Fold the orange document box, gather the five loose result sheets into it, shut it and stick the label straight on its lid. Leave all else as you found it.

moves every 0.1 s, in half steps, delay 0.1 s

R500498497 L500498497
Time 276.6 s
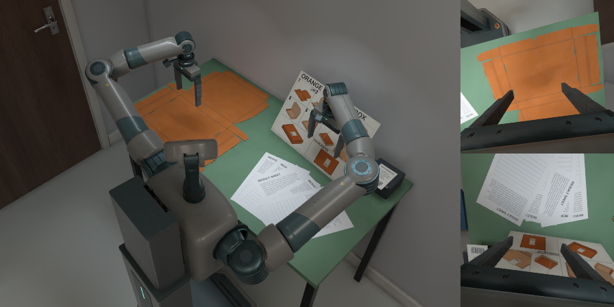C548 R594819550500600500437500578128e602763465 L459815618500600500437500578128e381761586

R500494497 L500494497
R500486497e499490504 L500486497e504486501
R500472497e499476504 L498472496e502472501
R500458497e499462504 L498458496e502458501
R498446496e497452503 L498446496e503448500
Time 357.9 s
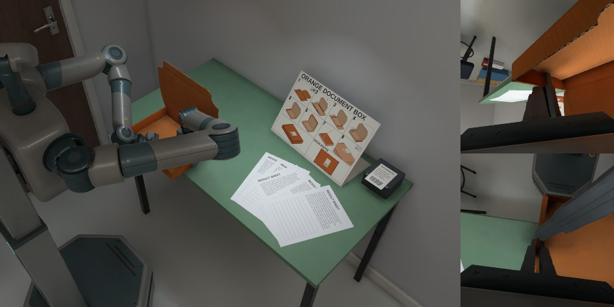C548 R464855557499600500431500572009e495748488 L457840549582557506493500600000e383769621

hold
hold
hold
L479460501
R502498504 L456426505e488444527
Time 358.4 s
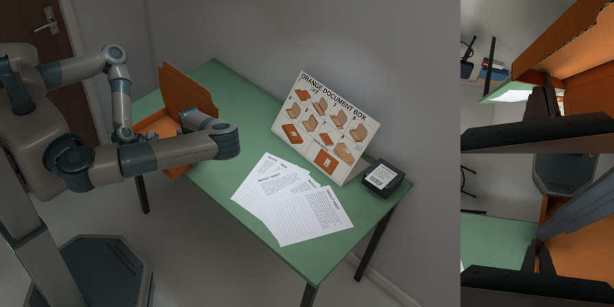C548 R464855557499600500431500572009e495748488 L457840549582557506493500600000e383769621

R522496524 L428414539502506504500e453418557
R544496544 L407430574505512509500e411400588
R561496561e496506520 L393452603506522515500e362386609
R562498563e489508535 L385468613506528521500e332372607
R544498541 L381480614508534525500e314368589
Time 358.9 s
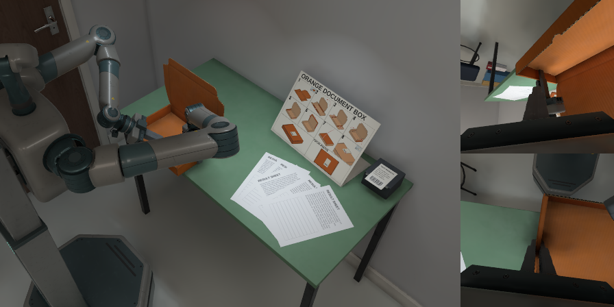C548 R471855563499600499430500572009e494749491 L441825560579561501500497600000e370751635

R519498518 L378490612511538527500e296388572
L381496609511540530500e296408551
L383498603510540529500e309416529
L404498587508534525500e363420505
L425500571505528519500e411424491
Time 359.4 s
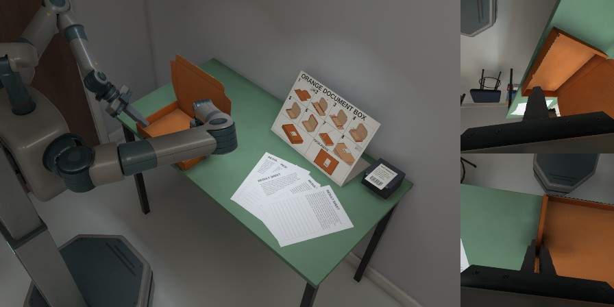C548 R477855569500600500431500572009e493749494 L415823585563577486530492595000e326728650

L440502557506524518500e452424483
L445502553506520515500e464432481
L460500539505514512500e479454485
L476498522e488476493
Le504490495
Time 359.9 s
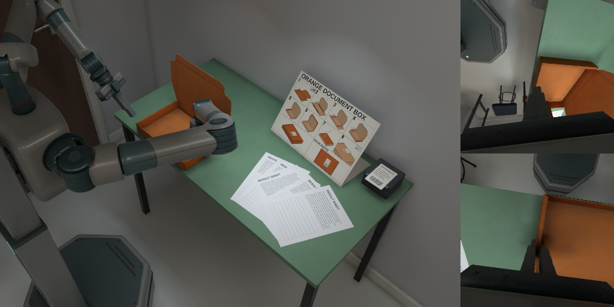C548 R477855569500600500431500572009e493749494 L401823598551584479547494588000e309714648

hold
hold
hold
hold
L498500496
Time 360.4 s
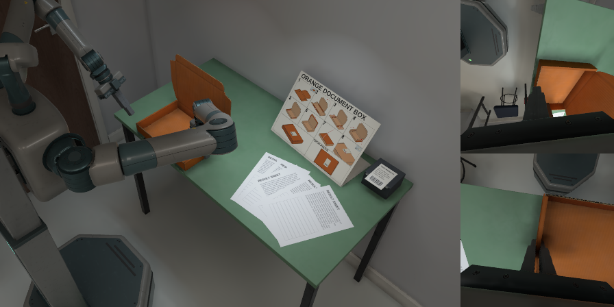C548 R477855569500600500431500572009e493749494 L399823600548585479549494587000e309713647

R500498497 L498500493
L498500493
hold
hold
hold
R500498497500500500517 L480500517502508504500e486498498
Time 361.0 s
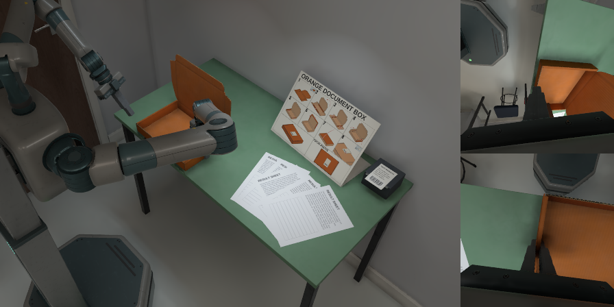C548 R477855569500600500431500572009e493749494 L399823599548585479548494587000e309713647

L461502535505516509500e460502501
L446504549505520512500e445508501
R498494499 L442504551506522515500e442520504
R498456499 L431506565507528519500e425546508
R500406500 L413506579509534523500e413570508
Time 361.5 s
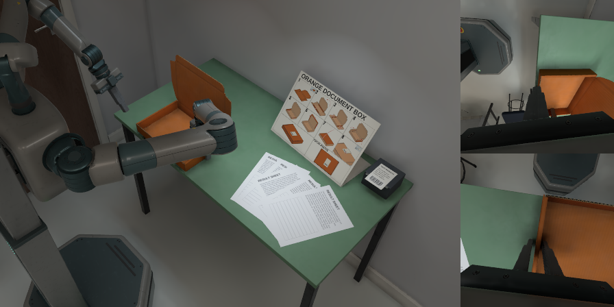C548 R477855568500600500431500572026e494749494 L391824607540589477558495581000e299715647

R495392481506478499500 L421506567508530522500e427566507
R488418449514444499500 L450502539504518514500e463542503
R483450418521418499500
R483466405524406502500
R481468404524402502500e513498360
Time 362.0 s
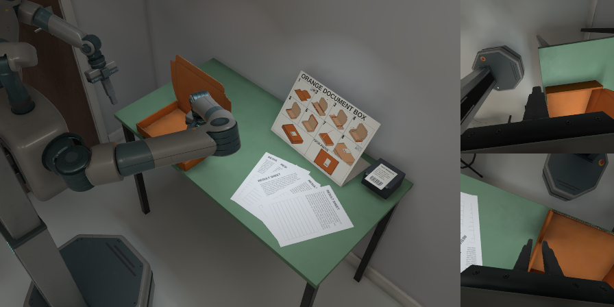C548 R475837562500600507413496550026e497739480 L377825620524594475572500570000e285726648

R479468407524402499500
R475466409524402499500
R475466409524402499500
R474466406524402499500
R476466404524402499500e474512375
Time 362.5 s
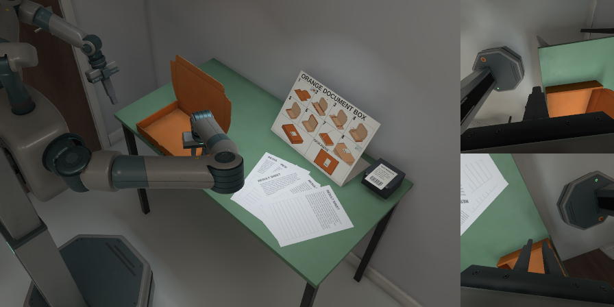C548 R471830540488597522404494474026e498740446 L378825619524594475572500570000e286726648

R480474424518422500500
R489484457510456501500 L498498499
hold
hold
hold
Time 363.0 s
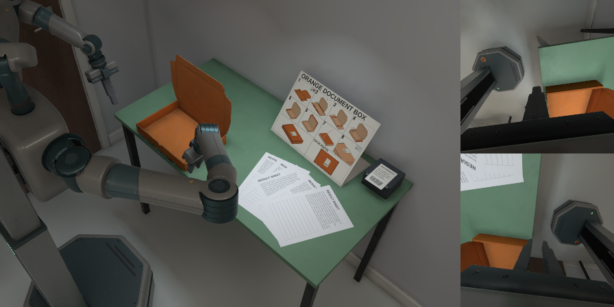C548 R468825526476594525428500431026e494742427 L378825619524594475572500570000e286725648

hold
R497498497500500500500 B500498500
B501492500
B501485500
B502477500
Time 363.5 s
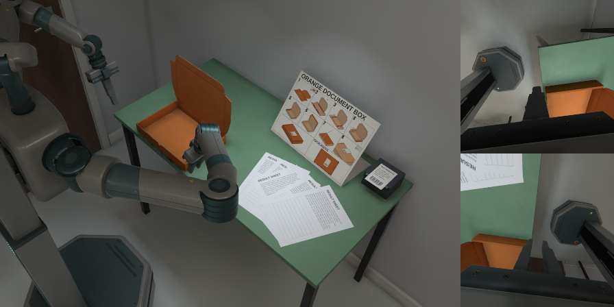C548 R468825526476594525428500431026e495742426 L378825619524594475572500570000e287725648

B503469500
B504462500
B504456500
B504450500
B505445500
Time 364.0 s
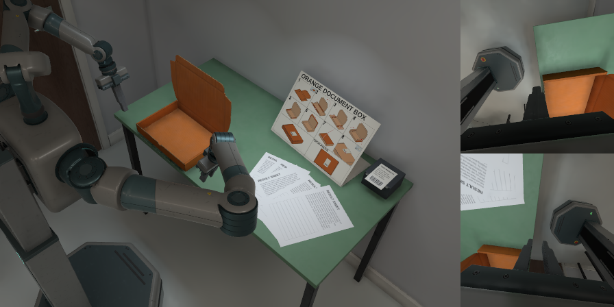C548 R480825516476594525428500431026e508742415 L391825609524594475572500570000e301725636

B505441500
B506437500
B506433499
B506431499
B506430500
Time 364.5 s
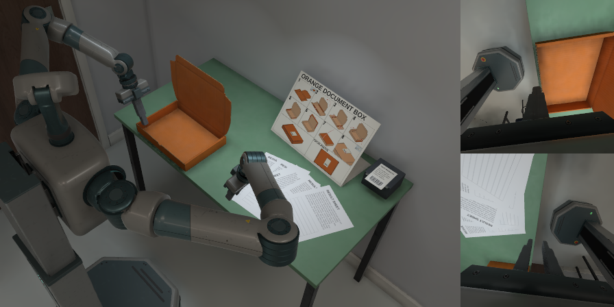C548 R504825494476594525428500431026e533742393 L415825587524594475572500570000e326725614

B506430500
B506430500
B506431500
B506433500
B506437499
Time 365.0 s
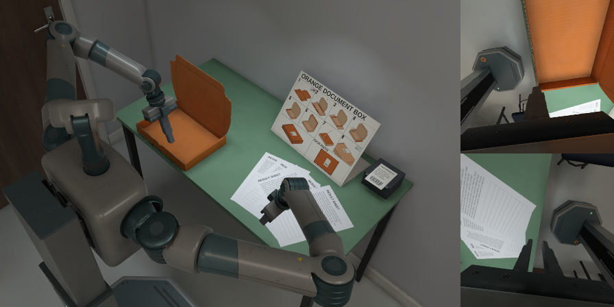C548 R536825466476594525428500431026e562742367 L447825559524594475572500570000e355725588

B506440499
B505445500
B504450500
B504456500
B504462500
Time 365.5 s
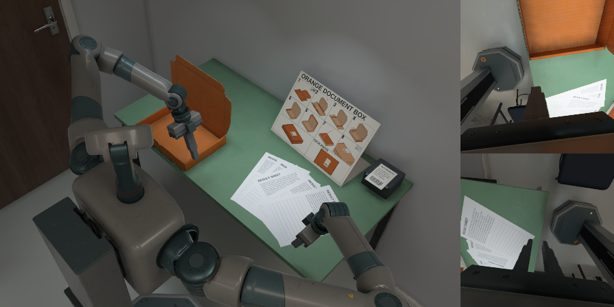C548 R559825447476594525428500431026e586742346 L470825540523594475572500570000e379725568

B503469500
B502476500
B501483500
B501491500
hold
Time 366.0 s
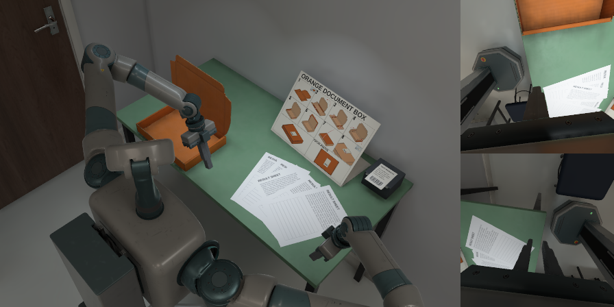C548 R573825434476594525428500431026e598742335 L484825527523594475572500570000e391725557

hold
hold
hold
hold
R532512521494496492474 L517512517508496509500e538514508
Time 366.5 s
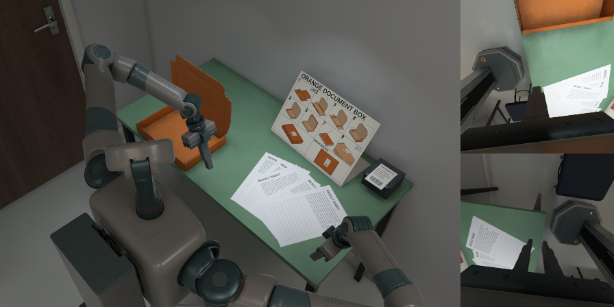C548 R573825434476594525428500431026e599742335 L484825528524594475572500570000e392725557

R561524546487494484500 L533528538517492517500e575518513
R583532566483490480500 L547540553520490522500e601526516
R589534569481490479500 L552542556522490524500e604534516
R586536566481490479500 L549542554522490524500e603542513
R584536562482492477500 L546542548523488522500e606538507
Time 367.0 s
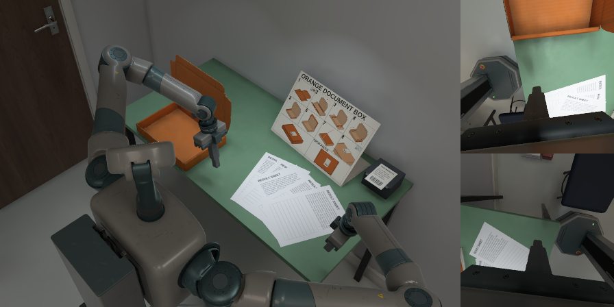C548 R586830444485598515431500427000e603741352 L491832536512598486568502573000e407730559

R584538562482492477500 L544546547522490521500
R584542562482490477500 L545550546522490521500
R582548564482490477500 L539558540519492518500
R578554563482492477500e487524622 L534564534516492516500e590538489
R569566555485492480500e483534614 L526562522512494510500e563556493
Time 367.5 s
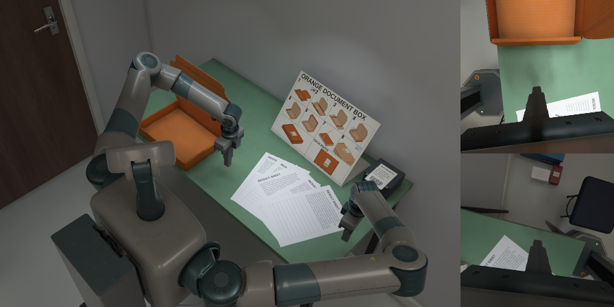C548 R603839457498600501436500423000e604743379 L501842546497600501562501578000e430736560

R552574546488494483500 L523556514509496508500
R526568532495496488500 L516544503
R502552523 L512534495
R488528524501494496500 L507518480503496500500
R483510533501490498500 L502506470503490500500
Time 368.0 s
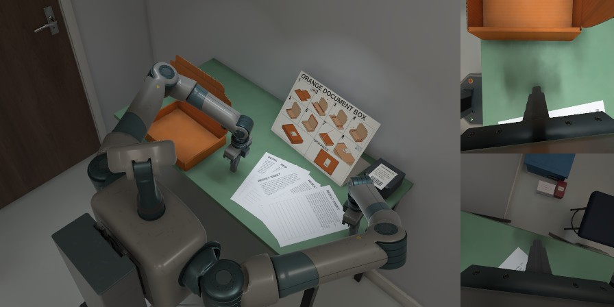C548 R615854469510599491440499420000e600751398 L506855550489599508559501580000e442746558

R480504543501486498500 L499504460500488500500
R480504546500486500500 L498504459498488499500
R478504552502486501500 L498504459497486500500
R478504552502486501500e482510550 L498504459497486500500
R482504553503486500500 L508504462497486500500
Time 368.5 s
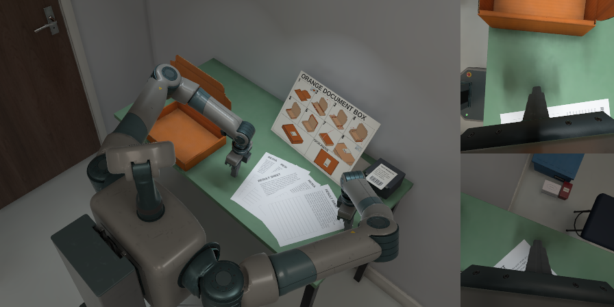C548 R612856477512599492448499415000e598753405 L507856543488599509552499585000e444746558

R487504557503486500500 L520504467497488500500
R490504559503486500500 L530504470496488499500
R493504559500486500500 L536504473496486499500e540510486
R494504560500486500500 L540504474496486499500e541504485
R496504554500486500500 L540504471498486499500e545506483
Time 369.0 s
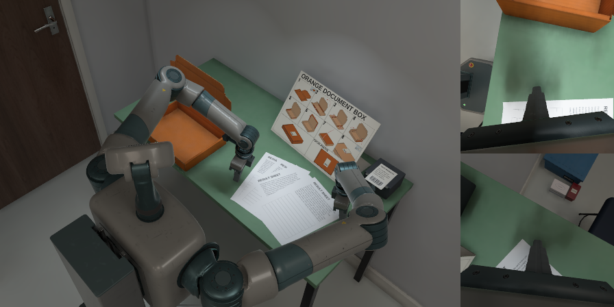C548 R610856488512599494456500410000e593755415 L510856538487599507544499590000e449747556

R492504535503486500500 L532504459500486497500
R482504522504486498500 L521504444500486497500
R476504506506486499500 L511504434498486499500
R469504503503484503500 L505504429498486499500
R466504500502484501500 L502504429497486500500
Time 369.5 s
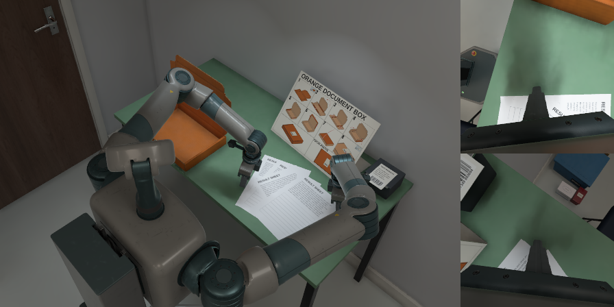C548 R608856497514599495467500405000e590756421 L516856529487599506532499595000e457747553

R466504500500484503500 L496504436496486499500
R473504498 L497504456497490500500
hold
hold
L496504492497500500500
